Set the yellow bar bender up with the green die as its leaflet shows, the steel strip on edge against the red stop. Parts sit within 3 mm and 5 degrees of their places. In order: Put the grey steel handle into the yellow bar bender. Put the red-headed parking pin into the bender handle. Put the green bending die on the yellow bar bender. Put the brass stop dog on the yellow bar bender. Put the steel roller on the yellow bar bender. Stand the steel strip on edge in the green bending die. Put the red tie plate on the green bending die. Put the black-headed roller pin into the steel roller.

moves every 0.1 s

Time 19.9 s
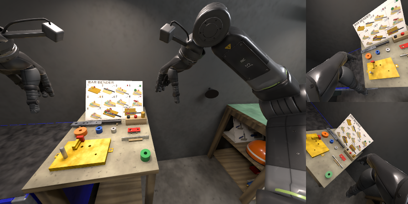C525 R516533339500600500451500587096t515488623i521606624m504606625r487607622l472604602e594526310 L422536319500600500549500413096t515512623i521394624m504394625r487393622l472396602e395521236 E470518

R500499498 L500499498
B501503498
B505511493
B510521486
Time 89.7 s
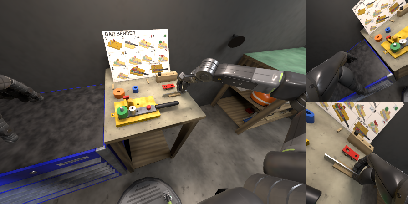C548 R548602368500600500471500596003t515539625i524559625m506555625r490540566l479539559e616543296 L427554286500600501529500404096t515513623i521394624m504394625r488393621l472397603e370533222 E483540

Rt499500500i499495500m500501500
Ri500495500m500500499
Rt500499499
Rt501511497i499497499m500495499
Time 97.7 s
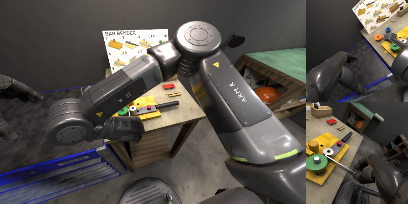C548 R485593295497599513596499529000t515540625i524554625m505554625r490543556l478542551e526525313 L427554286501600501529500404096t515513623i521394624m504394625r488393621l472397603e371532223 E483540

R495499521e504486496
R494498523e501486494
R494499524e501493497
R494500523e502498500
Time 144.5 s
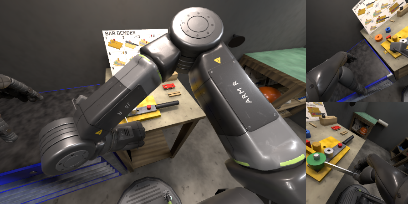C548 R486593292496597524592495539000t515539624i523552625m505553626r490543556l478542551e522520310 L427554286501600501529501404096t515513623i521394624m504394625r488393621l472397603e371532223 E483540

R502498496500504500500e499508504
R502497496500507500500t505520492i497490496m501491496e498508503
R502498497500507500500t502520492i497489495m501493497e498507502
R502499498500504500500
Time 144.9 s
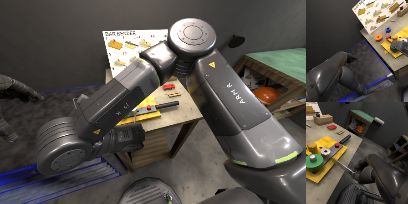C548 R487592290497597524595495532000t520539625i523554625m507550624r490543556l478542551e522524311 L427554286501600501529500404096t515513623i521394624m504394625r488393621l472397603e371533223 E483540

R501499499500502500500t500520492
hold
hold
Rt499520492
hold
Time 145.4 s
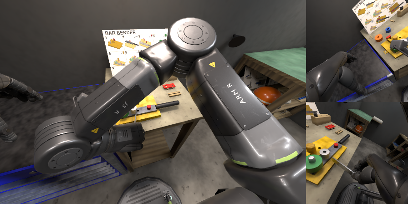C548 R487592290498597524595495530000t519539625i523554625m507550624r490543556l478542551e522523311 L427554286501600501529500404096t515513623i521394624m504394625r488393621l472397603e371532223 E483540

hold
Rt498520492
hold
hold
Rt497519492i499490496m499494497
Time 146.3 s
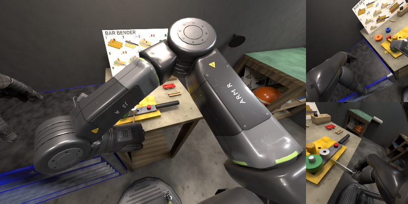C548 R487592290498597524595495530000t518539625i524554625m507550625r490543556l478542551e522523311 L427554286501600501529500404096t515513623i521394624m504394625r488393621l472397603e371532223 E483540

hold
hold
hold
Rt495520492
hold
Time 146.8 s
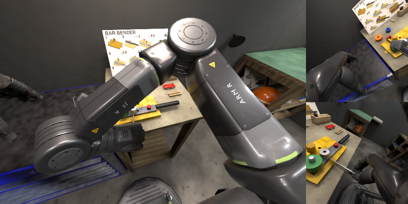C548 R487592290498597524595495530000t518539625i524554625m507551625r490543556l478542551e522523311 L427554286501600501529500404096t515513623i521394624m504394625r488393621l472397603e371532223 E483540

hold
R502498499500499500500
R502496499500496500500
R502494499500493500500
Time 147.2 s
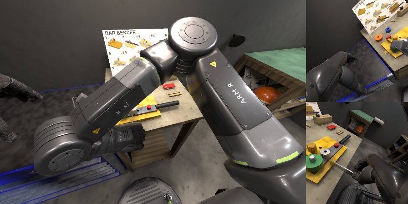C548 R487591290497597524594495534000t517539625i524554625m507551625r490543556l478542551e522523311 L427554286501600501529500404096t515513623i521394624m504394625r488393621l472397603e371532223 E483540

R502493499500492500500
R502492499501492500500
R502493499501491500500
R502493499500491499500i498492497
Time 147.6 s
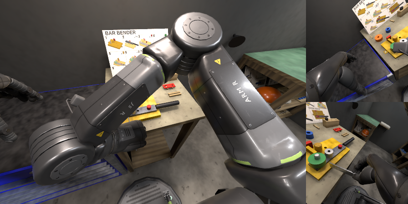C548 R487589290495597524589494545000t515539625i524553625m507551625r490543556l478542551e523521310 L427554286501600501529500404096t515513623i521394624m504394625r488393621l472397603e371532223 E483540

R502493499500492499500
R501494501500494500500
R500497503500496500500
R500499504i499496498m499490494
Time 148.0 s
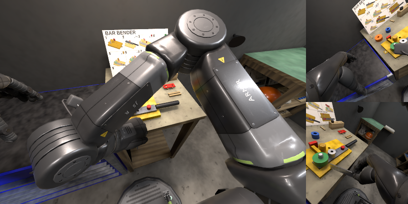C548 R487587291494597523585493552000t514540624i523551624m507553626r490543556l478542551e525520311 L427554286501600501529500404096t515513623i521394624m504394625r488393621l472397603e371532223 E483540

R500499505
R499499505
R499499505
R500499505
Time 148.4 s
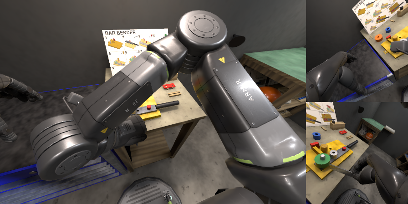C548 R486587293494597523585493552000t514540624i523550624m508553626r490543556l478542551e525521311 L427554286501600501529500404096t515513623i521394624m504394625r488393621l472397603e371532223 E483540

R500500506
R500502505
R501499499t502518492i499498499m497488493
R501497499
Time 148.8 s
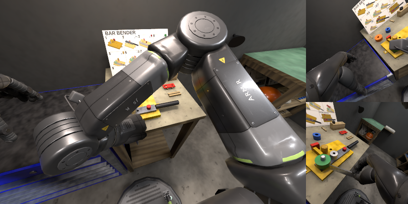C548 R486588294494597523585493552000t512541624i523550624m508554626r490543556l478542551e526521312 L427554286501600501529501404096t515513623i521394624m504394625r488393621l472397603e370532223 E483540

Rt504518493m497487493
R501499500
hold
hold
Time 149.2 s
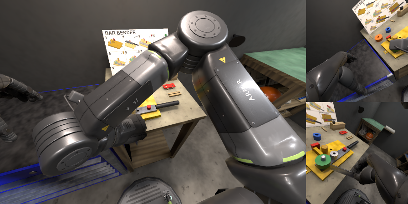C548 R486587294494597523585493552000t512542624i523551624m506554626r490543556l478542551e526521311 L427554286501600501529500404096t515513623i521394624m504394625r488393621l472397603e371532223 E483540

Rt504517494i499496499
hold
hold
Rt505516493m499486492
hold
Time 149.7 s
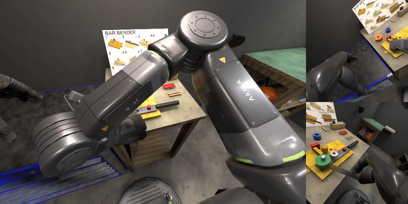C548 R486587294494597523585493552000t513542624i523551624m507554626r490543556l478542551e526521311 L427554286501600501529500404096t515513623i521394624m504394625r488393621l472397603e371532223 E483540

hold
Rm496485491
hold
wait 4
Rt504517493i500498499m496484490
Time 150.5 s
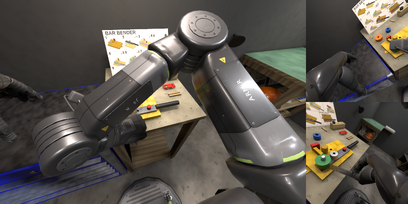C548 R486587294494597523585493552000t514541624i523551624m509554626r490543556l478542551e526521311 L427554286501600501529500404096t515513623i521394624m504394625r488393621l472397603e371532223 E483540

hold
hold
Rm500488493
hold
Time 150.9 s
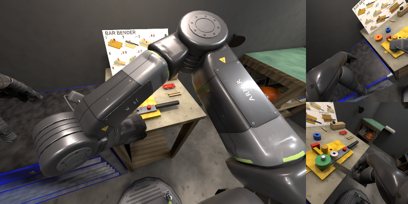C548 R486587294494597523585493552000t517543623i524552625m502551625r490543556l478542551e526521311 L427554286501600501529500404096t515513623i521394624m504394625r488393621l472397603e371532223 E483540

Rt501514494i498493497m502490494
Rt500513495m504491495
hold
Rt499513495m501489493
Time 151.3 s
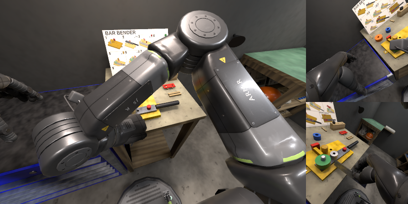C548 R486587294494597523585493552000t518543623i524552625m507552625r490543556l478542551e526521311 L427554286501600501529500404096t515513623i521394624m504394625r488393621l472397603e371532223 E483540

Rm499488493
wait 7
Rt496514494
hold
hold
hold
hold
R504498501500497500500e504494499
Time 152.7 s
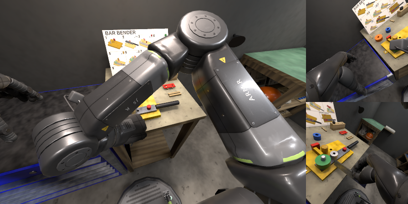C548 R486587294494597523585493552000t518543623i524552625m508551625r490543556l478542551e526521311 L427554286501600501529500404096t515513623i521394624m504394625r488393621l472397603e371532223 E483540

R508499502500492500500e509490499
R512499503500487500500e515484498
R515499504499484500500e520480496
R516499506499482500500e525474493
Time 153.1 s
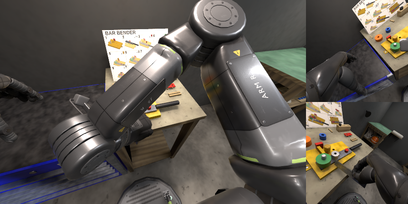C548 R489587295491597522578493563000t518543623i524552625m508551625r490543556l478542551e532515310 L427554286501600501529500404096t515513623i521394624m504394625r488393621l472397603e371532223 E483540

R517499508500481500500e528473492
R516499509500480500500e531483497
R515499510500480500500t495514494
R514500511500481500500
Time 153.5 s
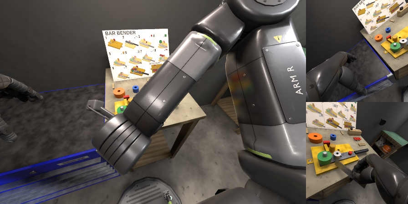C548 R496587299484597518554493584000t518542623i524552625m508551625r490543556l478542551e545508310 L427554286501600501529500404096t515513623i521394624m504394625r488393621l472397603e371532223 E483540

R512499511500482500500
R508499507500489500500
R504499502500496500500
hold
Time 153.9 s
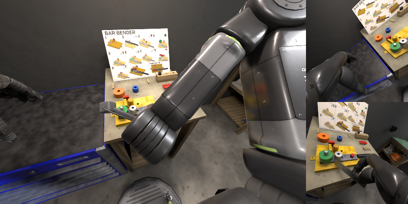C548 R499587302481597515539494592000t518542623i524552625m508551625r490543556l478542551e555509311 L427554285501600501529500404096t515513623i521394624m504394625r488393621l472397603e370532222 E483540

hold
Rt494514494
R501500500 L502496499e500502504
Re496496500 L502492499e500502507
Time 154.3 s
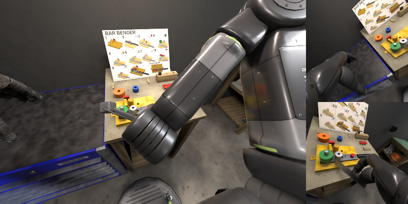C548 R499587302481597515539493592000t518542623i524552625m508551625r490543556l478542551e555509311 L427553285501600501529500404096t515513623i521394624m504394625r488393621l472397603e370533223 E483540

L502488499e500500508
R501500499e494492500 L501485499e501496506
Re493493500 L501483499e502494505
R501500500t493514494e493491500 L501480500e502490504
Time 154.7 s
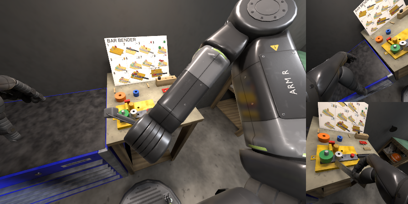C546 R498594305481597515539493592000t518542623i524552625m508551625r490543556l478542551e552513314 L426554288501600501529501404096t515513623i521394624m504394625r488393621l472397603e370538229 E483540

Re493491500 L502480500e502489504
Re493491500 L502480500e503488504
Re493492501 L501480500e503489504
R501499499e493492501 L501481500e502490504
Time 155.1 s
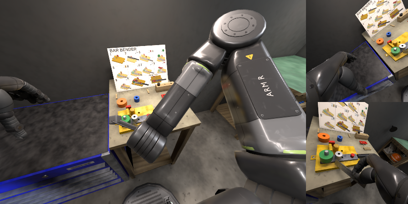C545 R496604309481597515539493592000t518542624i524552625m508551625r490543556l478542551e547518319 L424555293501600501529501404096t515513623i521394624m504394625r488393621l472397603e370543235 E483540

Re494493500 L502484500e502492504
R501499500e495494500 L501488501e502495505
R502498500 L501491500e502500506
Le503502507
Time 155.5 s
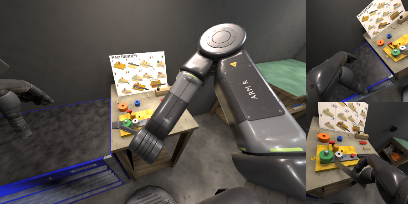C543 R495610312481597515539493592000t518542624i524552624m508551625r490543556l478542551e544522321 L423556295501600501529501404096t515513623i521394624m504394625r488393621l472397603e370547239 E483540

L502499500
hold
hold
R502499500500499500500
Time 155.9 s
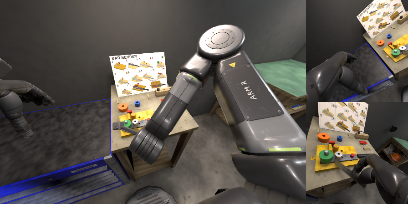C543 R496610312481597515538494592000t518542624i524552624m508551625r490543556l478542551e544522321 L424557295501600501529500404096t515513623i521394624m504394625r488393621l472397603e370548241 E483540

R505499505500492500500
R508499511500485500500
R510499515500481500500 L502498500
R510499515500480500500
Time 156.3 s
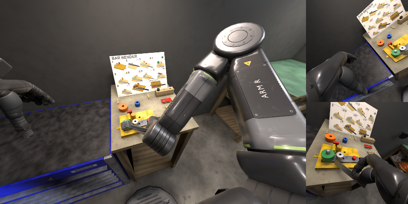C543 R498611316479597511521494597000t518542624i524552624m508551625r490543556l478542551e555521322 L424557296501600501529500404096t515513623i521394624m504394625r488393621l472397603e370548241 E483540

R508499516500480500500
R506499515500480500500t492513494e552513497
R504498516500481500500e556523497
R504499517500481500500e553527494
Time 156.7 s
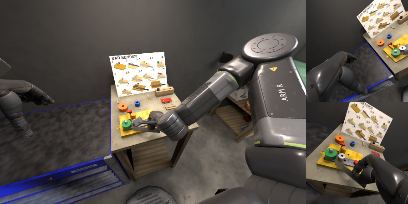C543 R500610322477597504493494600000t518542624i524552624m508551625r490543556l478542551e576526320 L423557296501600501529500404096t515513623i521394624m504394625r488393621l472397603e370548241 E483540

R503499517500480500500e547526490
R502499517500481500500e541524489
R500499514500484500500e531521491
R499498510501488500500e521515494
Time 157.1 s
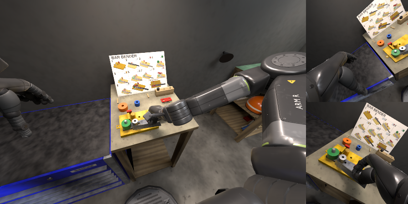C543 R500610329476597497465494593000t517542624i523551624m508551625r490543556l478542551e593535316 L423556295501600501529500404096t515513623i521394624m504394625r488393621l472397603e370548241 E483540

R499498506501492500500e513508496
R500499504500495500500
hold
hold
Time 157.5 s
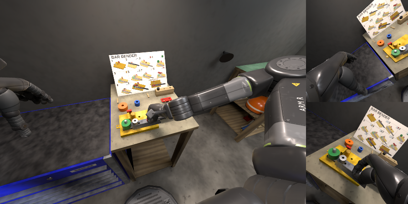C544 R500609330477597496459494591000t517542624i523551624m508551625r490543556l478542551e596537314 L424555295501600501529500404096t515513623i521394624m504394625r488393621l472397603e370547241 E483540

hold
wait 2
R500499499
R499499499
hold
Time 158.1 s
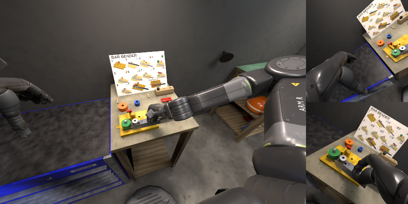C544 R500609330477597496459494591000t517541624i523551624m508551625r490543556l478542551e596537315 L424555295500600501529500404096t515513623i521394624m504394625r488393621l472397603e370547241 E483540

hold
hold
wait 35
R502502499502498503500
R503504500504496506500e517520494
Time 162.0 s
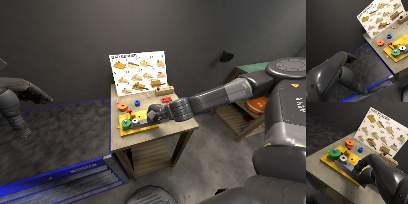C544 R500610330474597497458491590000t517541624i523551624m508551625r490543556l478542551e597538314 L424555295501600501529500404096t515513623i521394624m504394625r488393621l472397603e370547241 E483540

R506507500506494509500e526532489 Le500501500
R507508501508493511500e528536484
R507508501508494510500e527532483
R504507500506495508500e521529485
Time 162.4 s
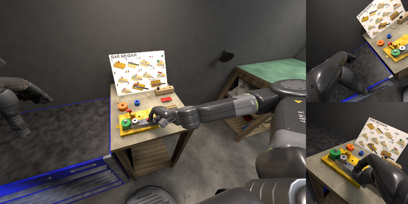C544 R502613331461592504452476584000t517541624i523551624m508551625r490543556l478542551e607551308 L424555295500600501529500404096t515513623i521394624m504394625r488393621l472397603e370548241 E483540

R502505499505495508500e519535482
R502505500504496507500e520544478
R503505501504497506500e516543477
R504505501503498505500e512539477
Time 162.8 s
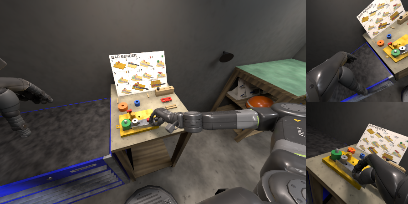C544 R502615331452588507450466580000t517541624i523551624m508551625r490543556l478542551e614567300 L423555295500600501529501404096t515513623i521394624m504394625r488393621l472397603e370548241 E483540

R503504500503498505500e510534478
R503505501503498506500e508534476
R502505502504497507500e506533475
R503506502505497507500e505532474
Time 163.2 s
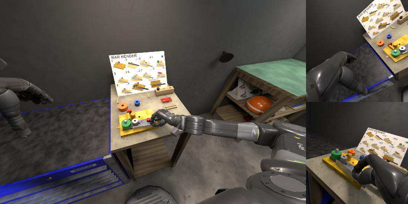C543 R503617332446584509450460577000t517541624i523551624m508551625r490543556l478542551e618581291 L423555295501600501529501404096t515513623i521394624m504394625r488393621l472397603e370548241 E483540

R503505501504498506500e503524479
R502504501502499504500e502516485
R501502500501499502500
hold
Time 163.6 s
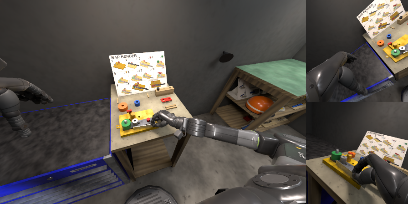C543 R504618333440579511451453574000t517541624i523551624m508551625r490543556l478542551e619588284 L423555295500600501529501404096t515513623i521394624m504394625r488393621l472397603e370548241 E483540

hold
hold
hold
hold
hold
hold
hold
hold
hold
hold
Rt492515493
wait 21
R500501500t494512495i499495498m498492495
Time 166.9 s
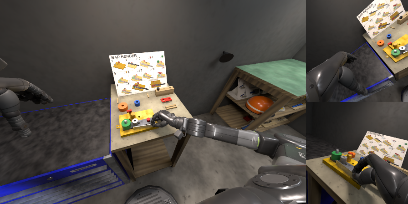C543 R504618333440579511451453573000t517541623i523551624m508551625r490543556l478542551e619588284 L423555295500600501529501404096t515513623i521394624m504394625r488393621l472397603e370548241 E483540

R500500500t497505498i499498499m499497498
Rt500499500i500501500m500501500e499505498
Ri500501500
R499500500t500498500i500502500m501501500
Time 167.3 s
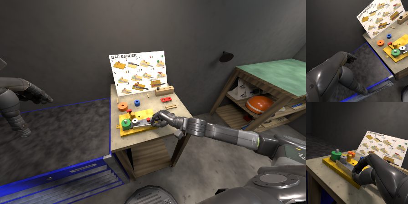C544 R504618332440580511451453574000t518540624i524552624m507553625r490543556l478542551e619589283 L424555295500600501529500404096t515513623i521394624m504394625r488393621l472397603e370548241 E483540

R499499500t499498500i500503500m500502500e498506497
Rt499495500i500506500m500506499r500500501l500500501
Rt498490500i500508500m500512499r500500503l500499504
Ri500507501m499509500r500499503l500499503
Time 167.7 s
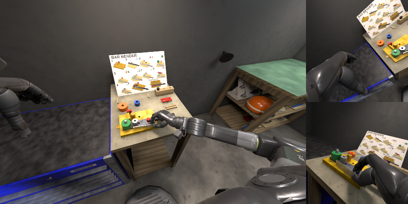C543 R504618332440580511451453574010t517534624i523558624m508559624r490542557l478541552e618591283 L424555295500600501529501404096t515513623i521394624m504394625r488393621l472397603e370548241 E483540

Rt498496501r500498507l501498505
Ri500502501m499500501l500500503
R500499500r500500504l500500503
Rr500500502l500500502
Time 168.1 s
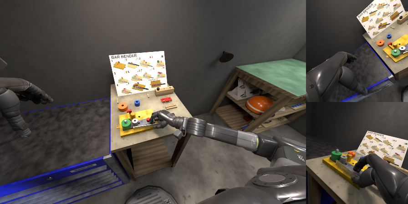C544 R504618332440580511451453574018t515530625i523563625m507563625r490541564l478540557e618591283 L423555295500600501529501404096t515513623i521394624m504394625r488393621l472397603e370548241 E483540

Rr500500502
hold
R500499501l501500501
hold
Rl500499501
Rl500499501
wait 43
